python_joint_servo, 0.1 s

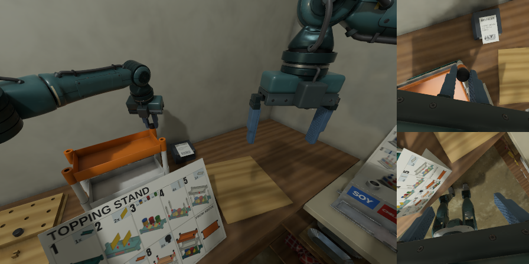R joints 132 41 -102 105 -55 98 -117, 383 -163 1264, 0 0 -100, 0 -100 0, 110. L joints 107 24 -104 61 96 -77 37, 649 183 1147, 31 1 -95, 1 -100 -1, 22. Torso joints 480. Base. Camera 120 1 1432, 86 1 -51, 1 -100 0
right.servo_j([2.309, 0.719, -1.774, 1.833, -0.965, 1.715, -2.041])
right.gripper.move(0.110)
left.servo_j([1.864, 0.421, -1.824, 1.070, 1.672, -1.344, 0.642])
left.gripper.move(0.022)
torso.move(0.480)
base.move(0.000, 0.000, 0.000)

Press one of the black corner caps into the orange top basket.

left.servo_j([1.859, 0.422, -1.824, 1.073, 1.669, -1.338, 0.644])
left.gripper.move(0.034)
